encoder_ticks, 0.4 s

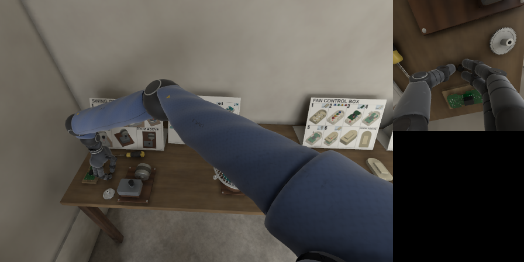R joints 81 -18 -120 50 -63 11 17, 782 304 27, -2 1 -100, -82 57 2, 13, tips 0 -19 177, 15 17 178, -15 18 178. Torso joints 889. Base. Camera 138 -19 887, 69 -16 -71, -23 -97 0
2967,1847,679,2619,1333,2173,2244,13,0,-19,177,15,17,178,-15,18,178,889,0,0,2048

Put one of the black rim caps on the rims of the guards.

2961,1845,676,2613,1337,2170,2241,0,0,-12,176,15,10,178,-15,10,178,890,0,0,2048
